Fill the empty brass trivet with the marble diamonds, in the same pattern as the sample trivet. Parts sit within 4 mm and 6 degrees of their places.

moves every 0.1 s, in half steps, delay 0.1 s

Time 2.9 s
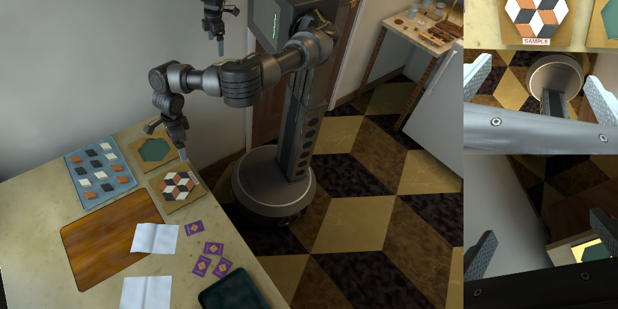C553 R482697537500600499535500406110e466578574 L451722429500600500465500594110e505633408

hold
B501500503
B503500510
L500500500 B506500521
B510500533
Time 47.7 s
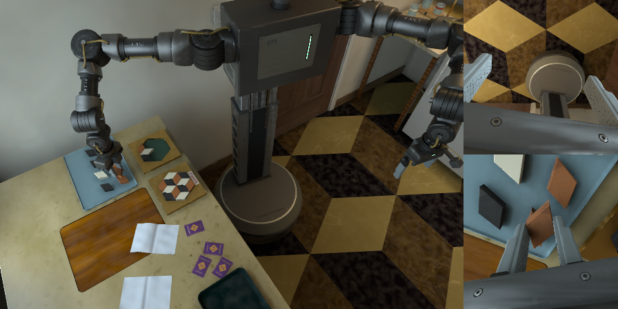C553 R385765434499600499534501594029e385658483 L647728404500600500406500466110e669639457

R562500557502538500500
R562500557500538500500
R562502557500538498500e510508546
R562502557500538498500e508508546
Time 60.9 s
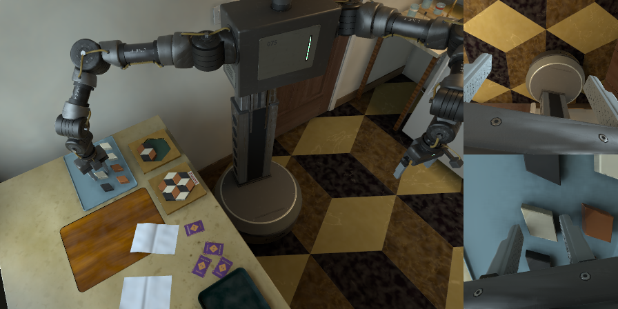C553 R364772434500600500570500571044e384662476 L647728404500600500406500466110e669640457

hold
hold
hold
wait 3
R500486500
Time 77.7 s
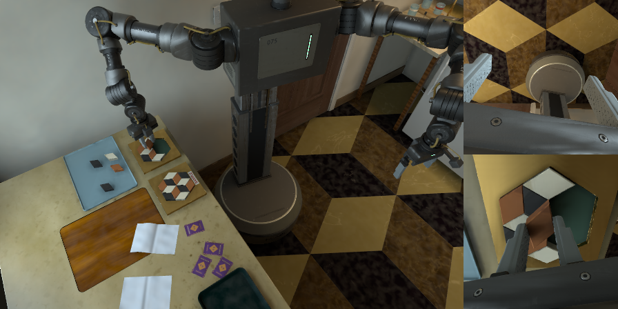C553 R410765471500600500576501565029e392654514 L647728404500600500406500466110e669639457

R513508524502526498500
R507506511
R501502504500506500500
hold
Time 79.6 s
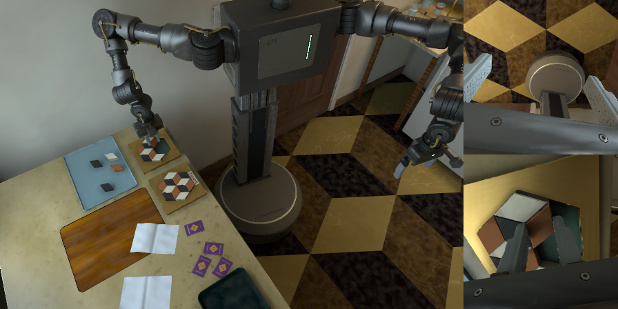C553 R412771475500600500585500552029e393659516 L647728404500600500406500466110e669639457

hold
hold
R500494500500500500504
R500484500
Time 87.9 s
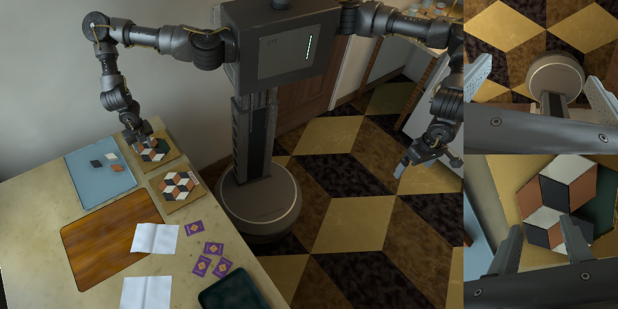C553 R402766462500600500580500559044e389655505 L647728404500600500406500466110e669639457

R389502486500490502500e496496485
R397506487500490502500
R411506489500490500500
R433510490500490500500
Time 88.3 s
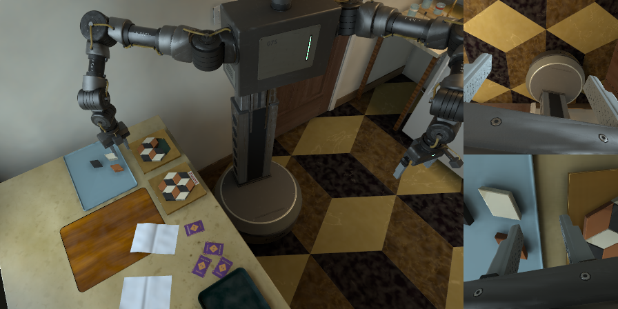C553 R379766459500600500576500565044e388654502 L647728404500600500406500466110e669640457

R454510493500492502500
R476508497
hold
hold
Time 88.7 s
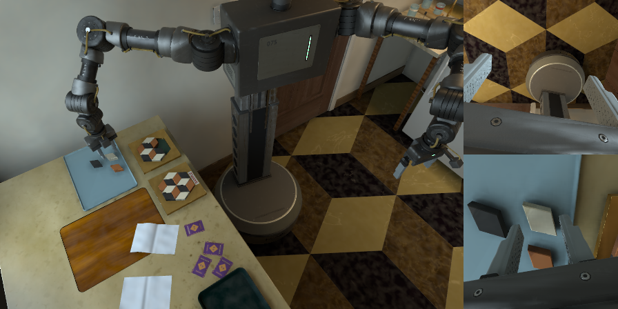C553 R368768458500600500572500569044e387655497 L647728404500600500406500466110e669639457

hold
hold
R500512500500496500500
R500522500500494500500
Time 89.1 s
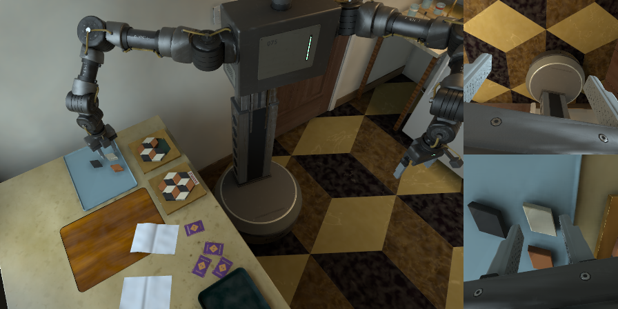C553 R368768458500600500572500569044e387655497 L647728404500600500406500466110e669639457

R500520500
R500512500500498500500
hold
hold
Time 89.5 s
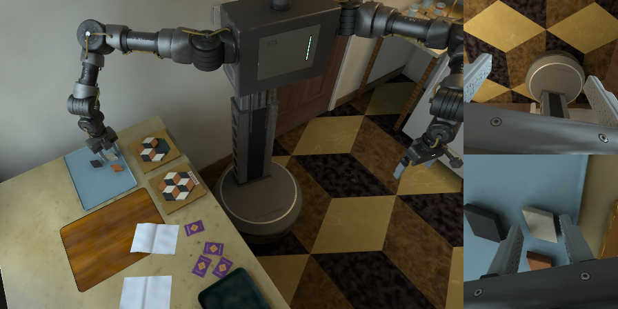C553 R368772458500600500570500571044e386657496 L647728404500600500406500466110e669639457

hold
R502500500500500500474
hold
R500500500
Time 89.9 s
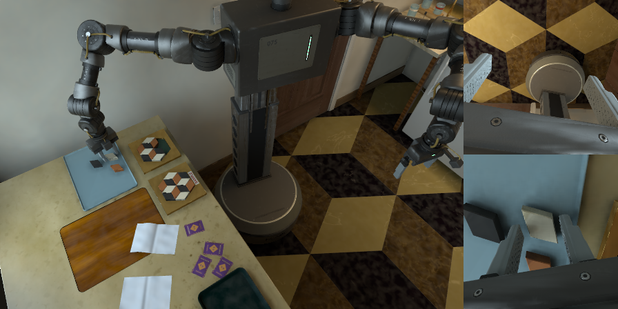C553 R369772458500600500570500572033e386657496 L647728404500600500406500466110e669639457

hold
hold
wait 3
R500486500
R502472502500498500500
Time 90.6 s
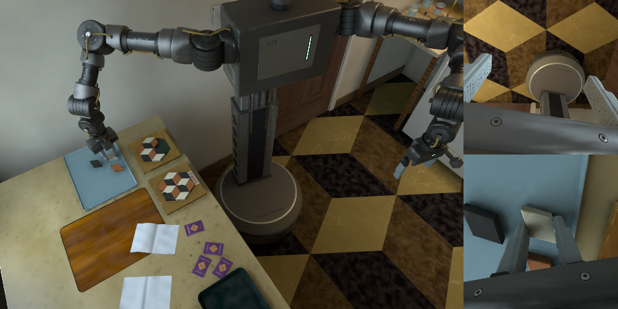C553 R369772458500600500570500572029e386657496 L647728404500600500406500466110e669639457

R515466506500490500500
R533470511500480500500
R554482516498470500500e508484529
R570492520500466500500
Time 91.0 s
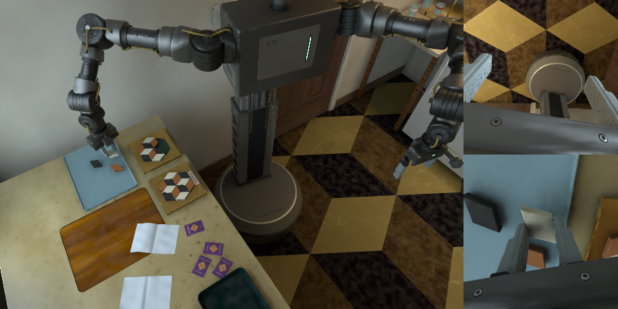C553 R372767459500600500565500576029e387652498 L647728404500600500406500466110e669639457

R583496524500466500500
R589494525500466500500
R593492527500464498500e507488521
R593494527500464498500e507498523
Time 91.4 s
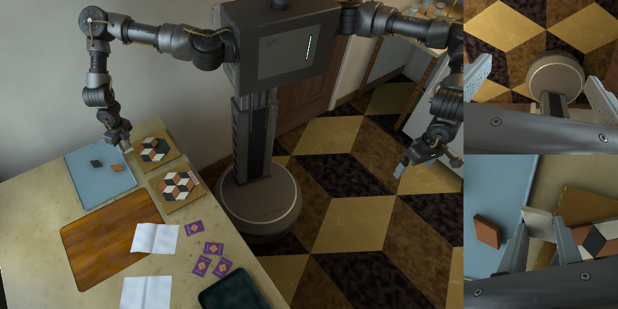C553 R388765463499600500544500590029e389649504 L647728404500600500406500466110e669639457

R591498527500464498500
R589500525500464500500
R582502522500466500500
R574506519500466498500
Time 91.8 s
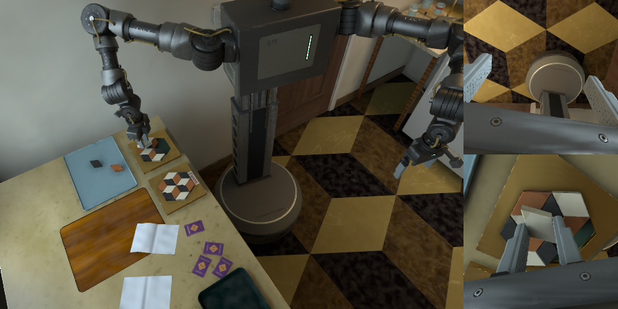C553 R407764468499600500520500598029e390649507 L647728404500600500406500466110e669639457

R557508514500470498500e498524500
R537508511500478500500
R519506507500488500500
hold
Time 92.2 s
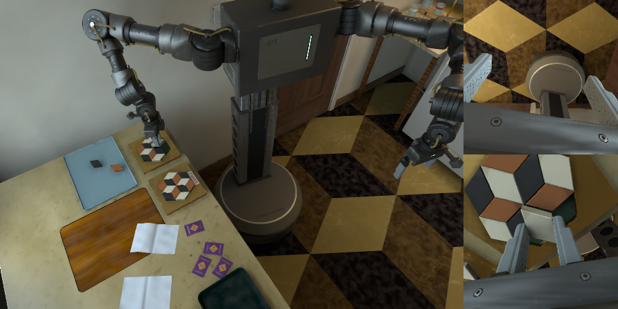C553 R419766471500600500498500600029e389654507 L647728404500600500406500466110e669639457

hold
hold
R500510500
R500518500
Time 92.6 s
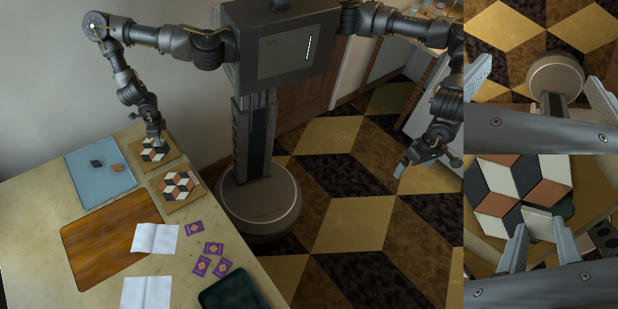C553 R420766471500600500497500600029e389654506 L647728404500600500406500466110e669639457

R496520499
R494516497
R496510497
R500508498
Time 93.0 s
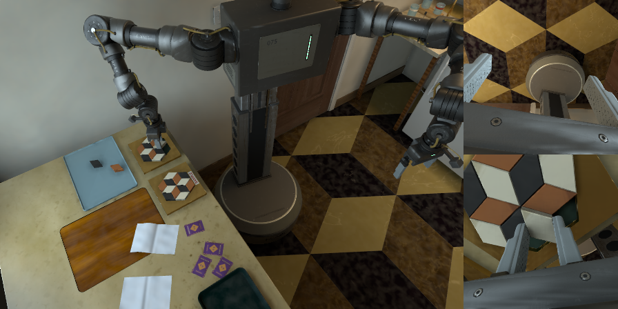C553 R419770471500600500497500600029e389657506 L647728404500600500406500466110e669639457

hold
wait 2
R500500500500500500510
R500500500500500500506
hold
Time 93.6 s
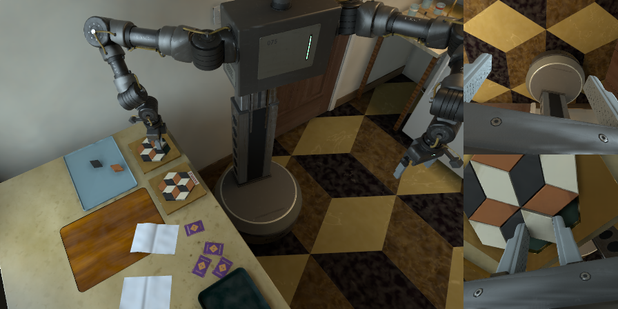C553 R419771471500600500497500600029e389658506 L647728404500600500406500466110e669639457

hold
R500498500500500500505
R500488500
R498480500500500500509
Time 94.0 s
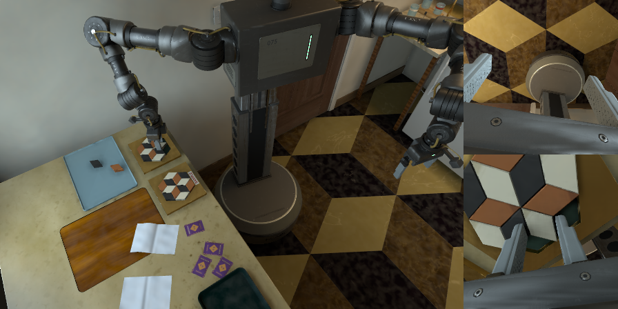C553 R419771471500600500497500600036e389658506 L647728404500600500406500466110e669639457

R485480492500496500500
R469484479500494500500
R447488464500492500500e496480483
R430492452500490500500e495484479
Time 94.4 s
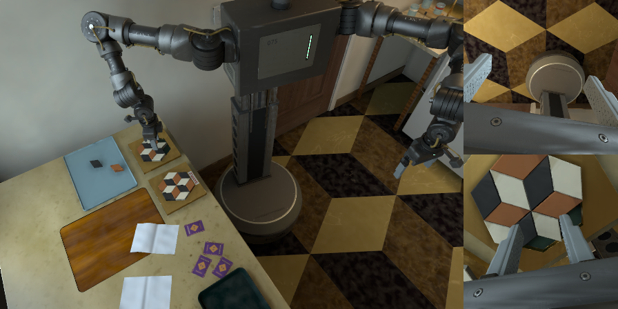C553 R415767468500600500494500600044e388653504 L647728404500600500406500466110e669639457

R417494444500490500500e494490473
R412496439500490500500
R410500437500490500500
R410502439500490500500
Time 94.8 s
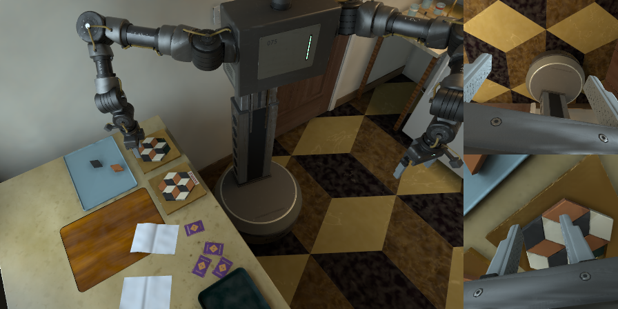C553 R398766457500600500487500599044e387651499 L647728404500600500406500466110e669639457

R417506442498490502500e492510454
R428508449498490502500e494512459
R445510464500492502500e495512463
R463508477500494500500e497512475
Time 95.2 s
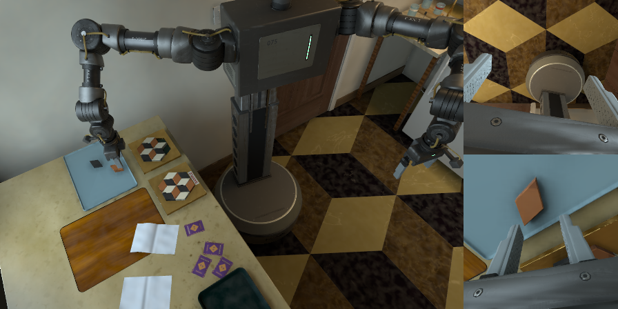C553 R381767446500600500480500598044e385652489 L647728404500600500406500466110e669639457

R482506487500496500500e498506484
Re499500494
hold
hold
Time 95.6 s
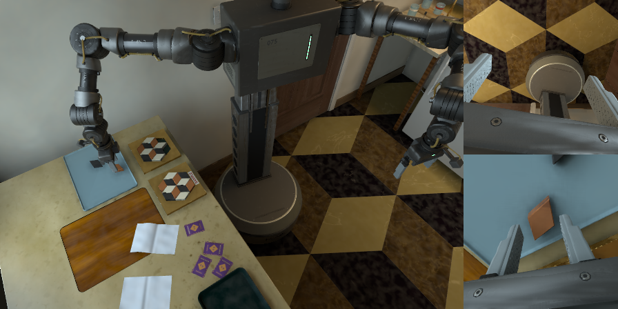C553 R378768443500600500478500597044e385653485 L647728404500600500406500466110e669639457

hold
R500512500
R500524500
R500522500
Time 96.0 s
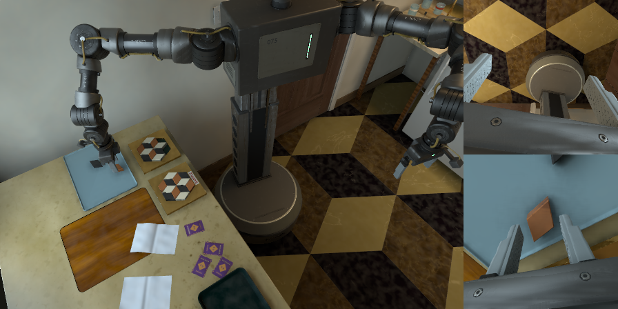C553 R378770444500600500478500597044e385654485 L647728404500600500406500466110e669639457

R500512502
R500504500
hold
hold
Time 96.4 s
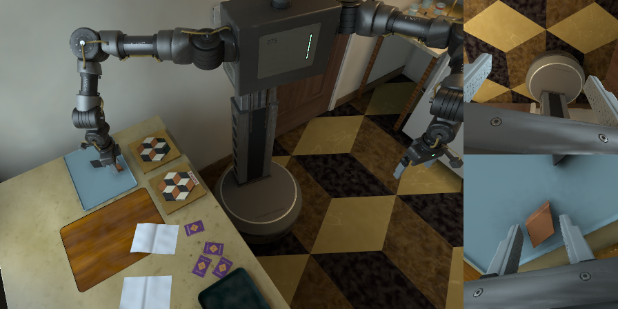C553 R378772443500600500478500597044e385655483 L647728404500600500406500466110e669639457

R500500500500500500474
hold
hold
hold
hold
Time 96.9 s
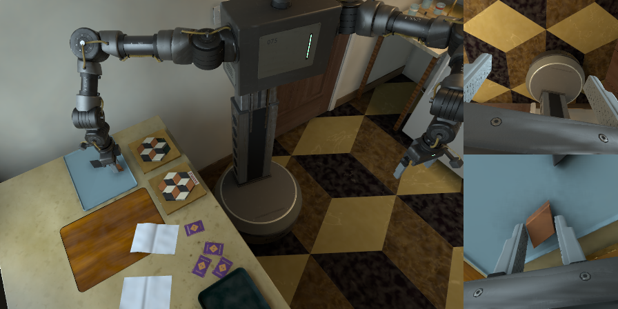C553 R378773443500600500478500597030e385655483 L647728404500600500406500466110e669639457

hold
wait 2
R500486500
R502472502500502500500
R511466508500512500500
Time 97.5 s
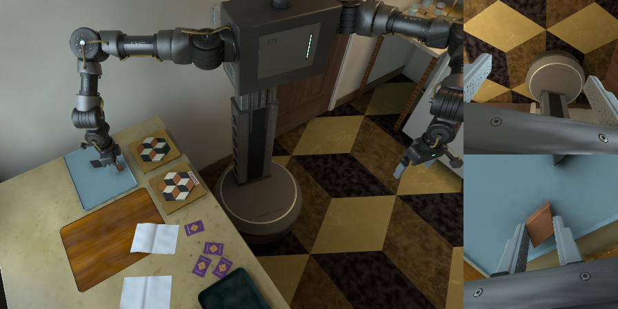C553 R378771443500600500478500597029e385654484 L647728404500600500406500466110e669639457

R522470513500524500500
R538482520500534500500e505500539
R549492525500540500500
R557496528500542500500
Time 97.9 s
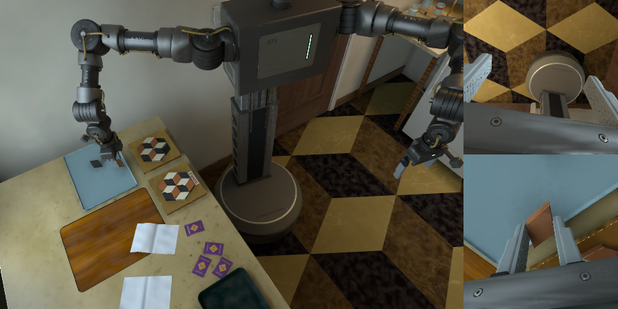C553 R382766446500600500492500600029e385652489 L647728404500600500406500466110e669639457

R560496531500542500500
R564496533502540500500
R564494533502540498500e504502527
R564494533500542498500e506506531
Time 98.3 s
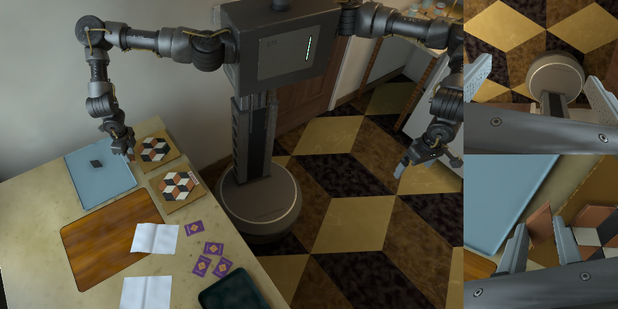C553 R394765452499600500522500598029e386653495 L647728404500600500406500466110e669640457

R564498533500542500500e505510525
R564500533500540500500
R564498533500540500500
R564500533500542498500
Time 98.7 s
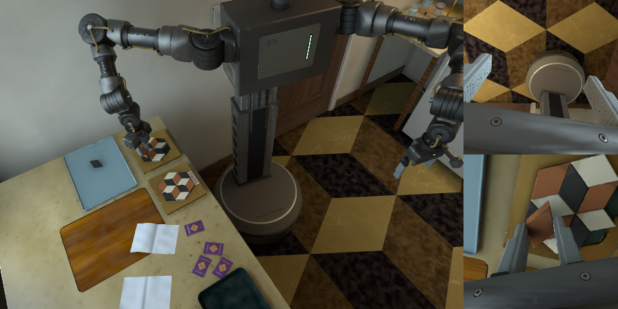C553 R407765458499600500549501587029e387654501 L647728404500600500406500466110e669639457

R562502531500542498500
R559504529500542500500
R551506525502540500500e497520495
R538508520502534498500e499518496 Le498500500
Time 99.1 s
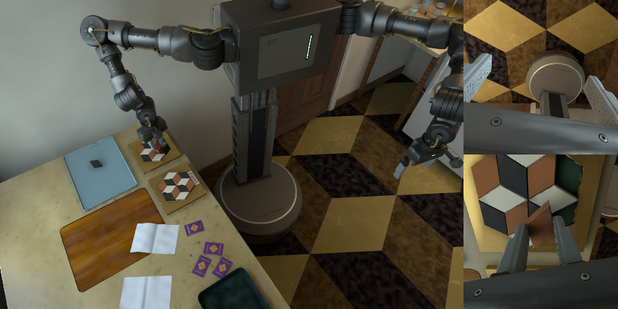C553 R422765465499600500575501566029e387657501 L647728404500600500406500466110e669639457

R524508514500528498500
R513504508500516500500
hold
hold
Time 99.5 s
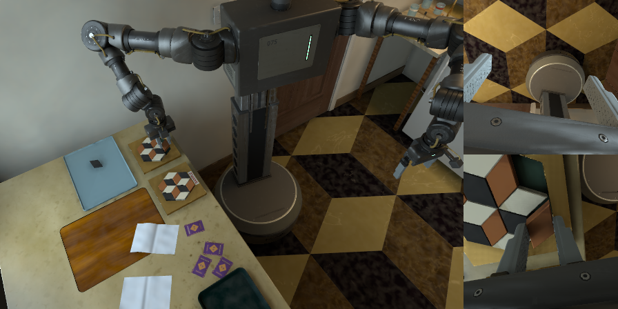C553 R426766468500600500585500552029e387659501 L647728404500600500406500466110e669639457

hold
hold
R500510500
R500518500
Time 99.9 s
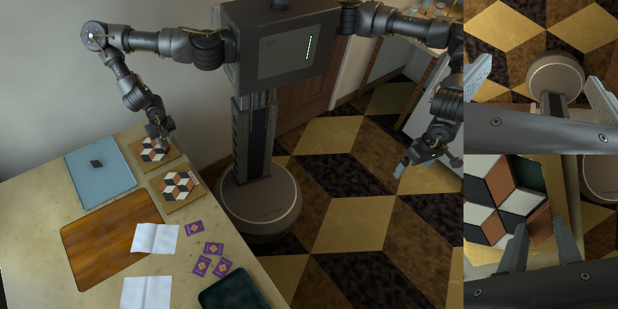C553 R426766468500600500585500552029e387659500 L647728404500600500406500466110e669639457

R498518500
R496514499
R496512499
R498508500
